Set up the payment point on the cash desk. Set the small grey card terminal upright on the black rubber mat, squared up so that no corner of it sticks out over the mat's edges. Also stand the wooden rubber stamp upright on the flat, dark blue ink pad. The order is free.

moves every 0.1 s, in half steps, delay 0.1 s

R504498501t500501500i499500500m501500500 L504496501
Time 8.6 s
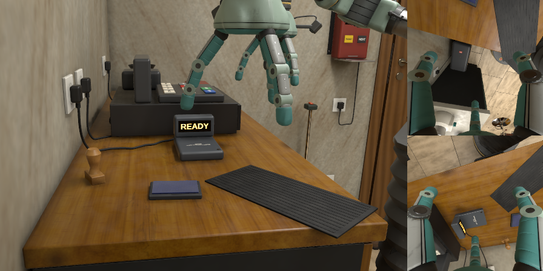C515 R546520470500600500442500419142t500418647i571541647m429541647e607478502 L519519371500600500559500581142t500582647i571459647m429459647e557452312

R491502509502494502500t500509500i492496500m508496500
R468510522501486506500t500512500i490494500m510494500
R442522536502472514500t500511500i491494500m509494500
R420532551505458521500t500508499i491495499m509495499 L502498500
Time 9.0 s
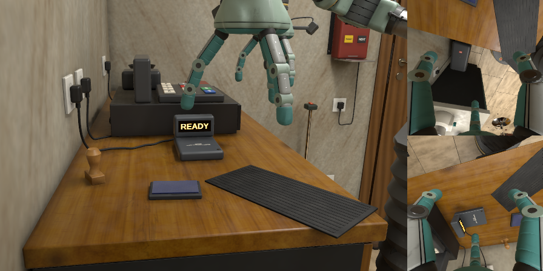C515 R541522472497600500447499415125t500430647i561535647m439535647e606479501 L519519371500600500559500581142t500582647i571459647m429459647e557452312

R406538559506446527500t500506500i491495500m509495500
R399540566507436533500t500505500i491495500m509495500
R397540568509432536500t500506500i490494500m510494500
R395542567509430536500t500507500i490494500m510494500
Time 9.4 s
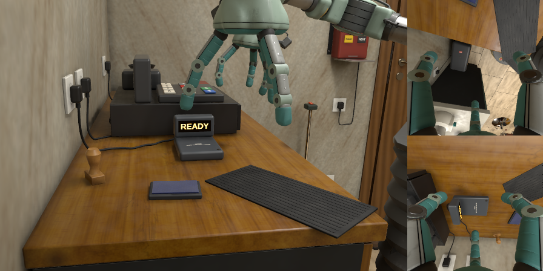C515 R527528481484599500472496404107t500436647i552530647m448530647e603483500 L519519371500600500559500581142t500582647i571459647m429459647e557452312

R400544562509436534500t500508500i491495500m509495500
R407546555508444529500t500508500i496498500m504498500
R423548541504456525500t500508500i497498500m503498500
R441550528504468517500t500504500i500499500m500499500
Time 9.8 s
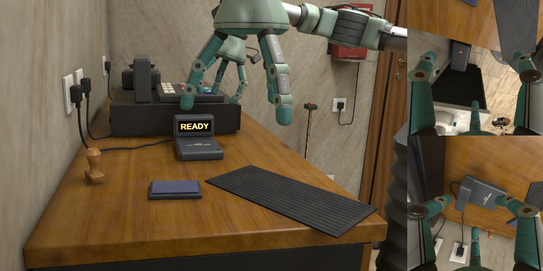C515 R509536491467594495509498400086t500447647i543525647m457525647e598493498 L519519371500600500559500581142t500582647i571459647m429459647e557453312

R463542515502480510500t500503500i490494499m510494499
Rt500503500i499500500m501500500
R495510503t500508500i491495499m509495499
Rt500502500i504502500m496502500
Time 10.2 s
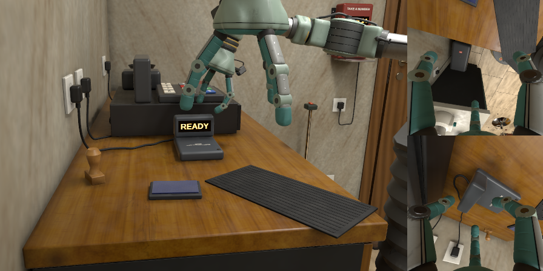C515 R504541493464593493518500402075t500452647i538522647m462522647e595497495 L519519371500600500559500581142t500582647i571459647m429459647e557452312

R504500501500500502500
Rt500498500
hold
Ri501501500m499501500
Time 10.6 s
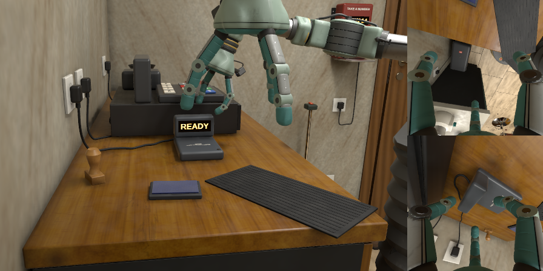C515 R503541493463593493518500402079t500452647i541524646m459524646e595498495 L519519371500600500559500581142t500582647i571459647m429459647e557452312

R500508498
R492528497
R486546496
R482556495
R484552496
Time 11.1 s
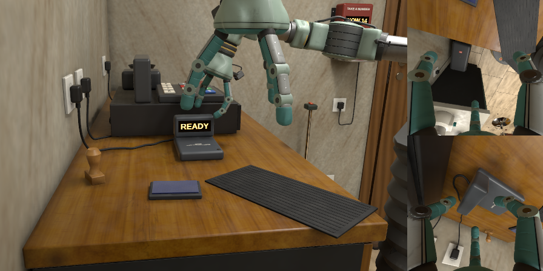C515 R502546492463593493518500402080t500452647i542524646m458524646e593501492 L519519371500600500559500581142t500582647i571459647m429459647e557452312

R489544494t500501500i499500500m501500500
R492532497t500509500i492495500m508495500
R496524497t500512500i490494500m510494500
R498516498t500512500i490494500m510494500
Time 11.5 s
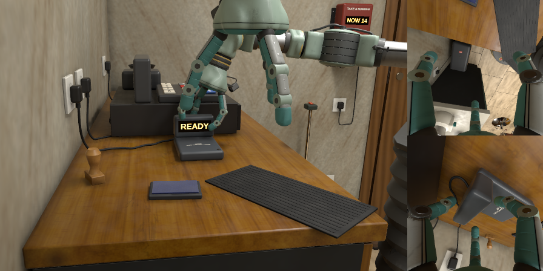C515 R499553492463593493518500402071t500456647i538522647m462522647e591505488 L519519371500600500559500581142t500582647i571459647m429459647e557452312

Rt500512500i490494500m510494500
Rt500500499i490494500m510494500
Rt500498499i490494500m510494500
Ri489494500m511494500
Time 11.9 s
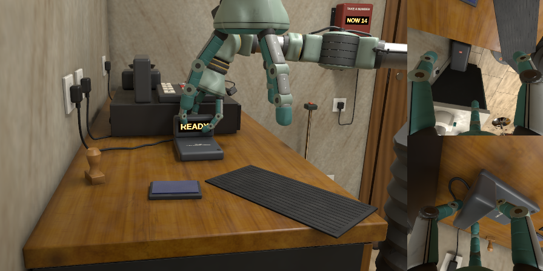C515 R498555492463593493518500402047t500465647i526515647m474515647e590505486 L519519372500600500559500581142t500582647i571459647m429459647e557452312

Rt500502500i499500499m501500499
Rt500513497i489494494m511494494
Rt500523493i480488487m520488487
Rt500526490i475484483m525484483
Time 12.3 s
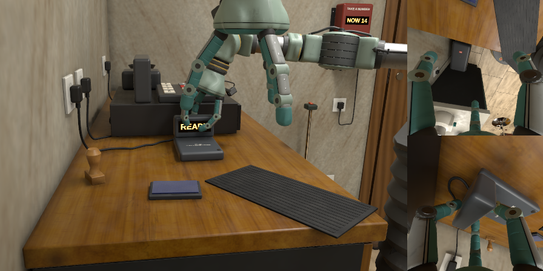C515 R498555492463593493518500402036t500466646i518513645m482513645e590506486 L519519371500600500559500581142t500582647i571459647m429459647e557452312

Rt500525490i481484487m519484487
Rt500528489i487484490m513484490
Ri491484493m509483493
R508486499t500527489
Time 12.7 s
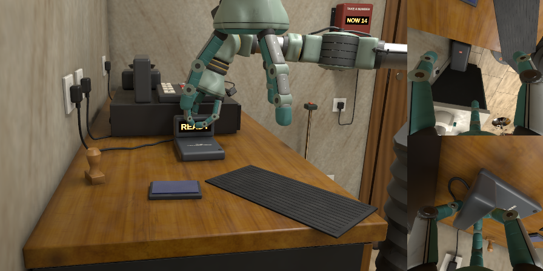C515 R498555492463593494518500402025t500467646i508511641m492512641e590506486 L519519371500600500559500581142t500582647i571459647m429459647e557452312

R508472499i492483492m508482492
R508456499
R509442497i492482492m507481491
R509446497
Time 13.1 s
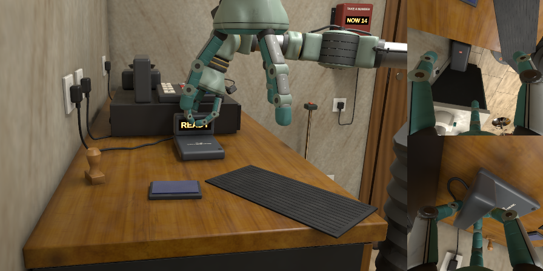C515 R498552492463593493518500402025t500466646i509511642m492512642e590503485 L519519372500600500559500581142t500582647i571459647m429459647e557452312

R510458498
R510476498t500528488i493482491m505480491
hold
Ri494482492m504480492
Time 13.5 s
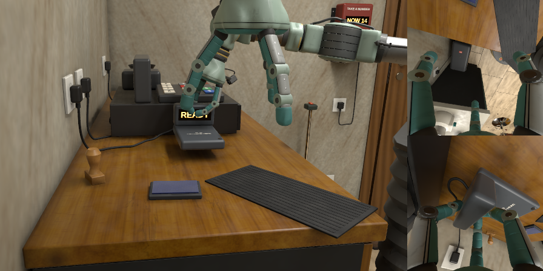C515 R498547492463593494518500402025t500466646i509511642m492511642e589500483 L519519371500600500559500581142t500582647i571459647m429459647e557452312

hold
hold
Rt500529488i495481493m503480493
R511494494
R520494477498496500500i496481493m501479493
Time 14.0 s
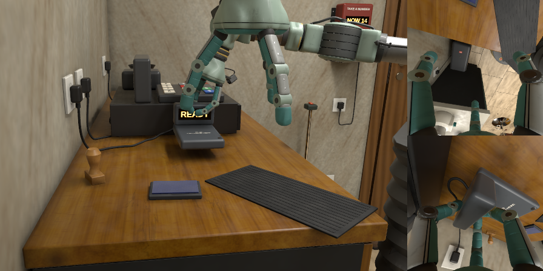C515 R498546492463593494518500402025t500466646i510510643m491511642e589500483 L519519371500600500559500581142t500582647i571459647m429459647e557452312

R529494454498492500500
R543494426498484500500t500529487i497481493m501479493
R553494403498476500500
R559494387498470500500i498480493m500479494
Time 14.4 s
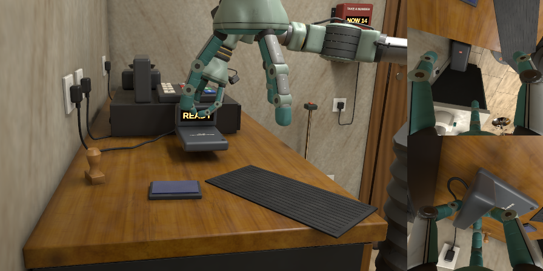C515 R500546486464593492521500402025t500466646i510510643m491511642e593500490 L519519371500600500559500581142t500582647i571459647m429459647e557452312

R561494378498464498500
R561494376498462498500e506512511
R561494376498460498500
R561494376498460498500
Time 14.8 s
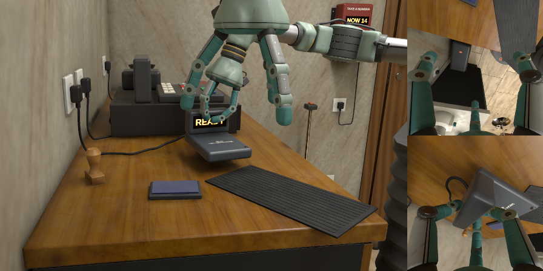C515 R510546465466593485541500409025t500465646i510509643m491510643e596502497 L519519371500600500559500581142t500582647i571459647m429459647e557453312

R561492378498462498500
R558492379496464497500
R555494387496470497500
R550500398498476498500
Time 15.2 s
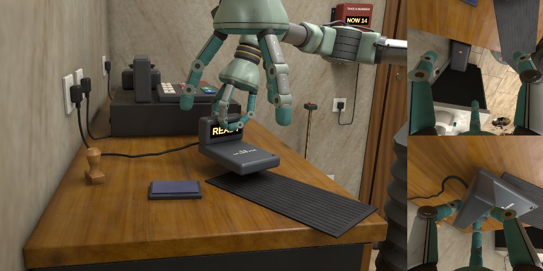C515 R518546446471593478558499419025t500465646i510509643m491510643e595502495 L519519371500600500559500581142t500582647i571459647m429459647e557452312

R544508411498482498500
R534520432
R527528453
R518530472
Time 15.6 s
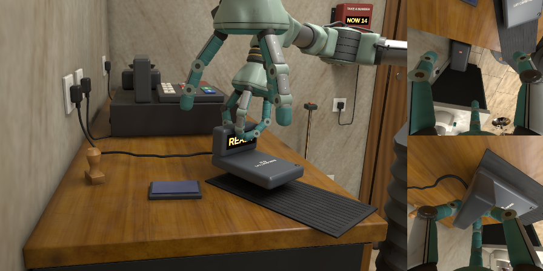C515 R524548433474593475565498424025t500465646i510509643m491510643e593503492 L519519371500600500559500581142t500582647i571459647m429459647e557452312

R512526488
R507516495
Rt500531486i498481493m499480494
hold
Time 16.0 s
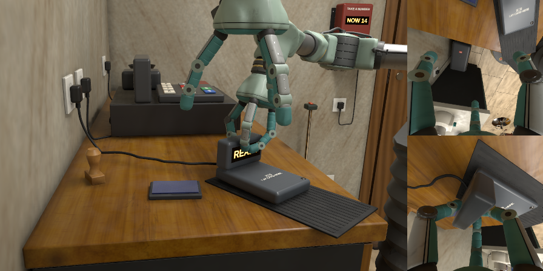C515 R526553429474593475566498425025t500465646i510509643m491510643e593507492 L519519371500600500559500581142t500582647i571459647m429459647e557452312

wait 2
R504494501
hold
R506492501
R508490501
hold
